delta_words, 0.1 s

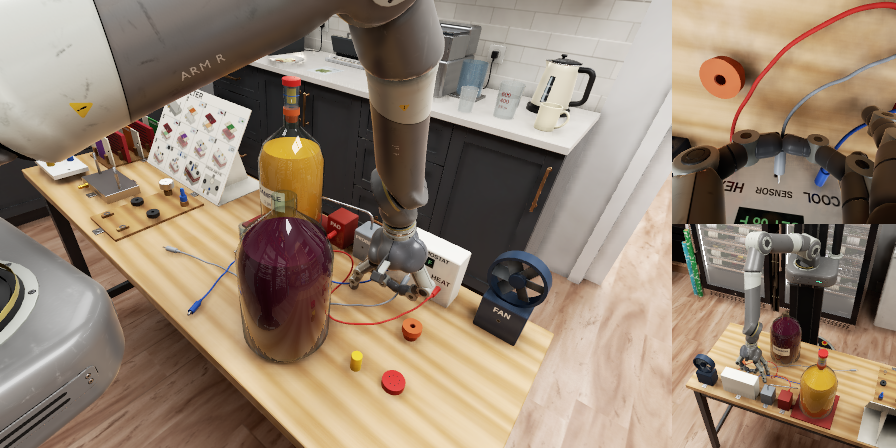R 169 565 591, 16 98 12, -81 6 58, 0, tips 0 -14 158, 30 94 176, 0 7 160, -30 95 176. Base. Camera 610, 3 56 83, 100 -6 0

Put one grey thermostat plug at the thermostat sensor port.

R right 2 down 2 away 2 tipaway 0t500507496i500501500m500489493r500500500 B500500500
